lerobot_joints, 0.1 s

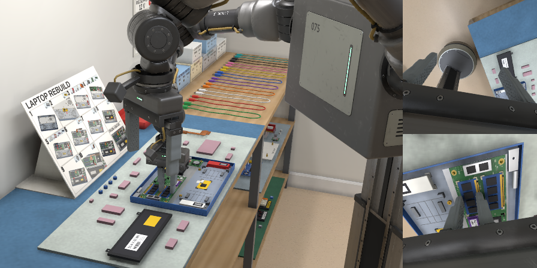R joints 77 55 -120 115 -54 -23 -92, 364 -374 39, 0 0 -100, 82 -57 0, 22. L joints 132 6 -138 100 -43 35 -160, 531 123 371, 0 0 -100, 34 -94 0, 110. Torso joints 841. Base. Camera 742 981 766, -31 -88 -37, -95 31 4
{"right_j1.pos": 76.7, "right_j2.pos": 55.5, "right_j3.pos": -120.4, "right_j4.pos": 114.6, "right_j5.pos": -54.2, "right_j6.pos": -23.2, "right_j7.pos": -91.8, "right_grip.pos": 20, "left_j1.pos": 132.5, "left_j2.pos": 6.3, "left_j3.pos": -137.5, "left_j4.pos": 100.1, "left_j5.pos": -42.7, "left_j6.pos": 35.1, "left_j7.pos": -159.5, "left_grip.pos": 100, "t1.pos": 841.1, "forward.pos": 0.0, "left.pos": 0.0, "turn_left.pos": 0.0}

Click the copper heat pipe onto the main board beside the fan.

{"right_j1.pos": 78.5, "right_j2.pos": 56.2, "right_j3.pos": -120.0, "right_j4.pos": 116.5, "right_j5.pos": -56.1, "right_j6.pos": -22.7, "right_j7.pos": -90.4, "right_grip.pos": 20, "left_j1.pos": 132.5, "left_j2.pos": 6.3, "left_j3.pos": -137.5, "left_j4.pos": 100.2, "left_j5.pos": -42.7, "left_j6.pos": 35.1, "left_j7.pos": -159.5, "left_grip.pos": 100, "t1.pos": 841.2, "forward.pos": 0.0, "left.pos": -0.1, "turn_left.pos": 0.0}
